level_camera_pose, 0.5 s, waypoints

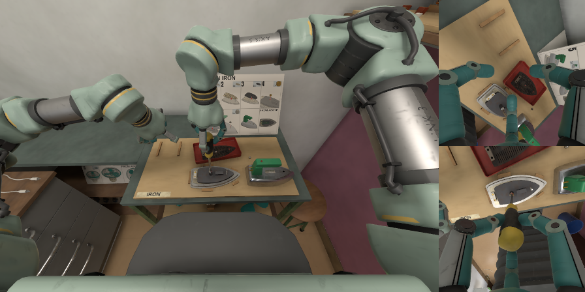R -34 332 314, 0 100 0, 76 0 -64, 26, tips 0 -20 146, 17 10 146, -20 11 146. L -198 364 381, 2 88 48, -3 -48 88, 57, tips 0 37 139, 32 -18 138, -32 -18 138. Base. Camera 560, 0 75 67, 100 0 0
R491583328500600500576500436026t500500500i500500500m500500500 L450591345502588548497452588057t500500500i500500500m500500500 B500500500

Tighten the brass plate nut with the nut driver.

R491583329500600500469500405011t500522488i474484482m527483483 L450591345502588548497452588058i500500501
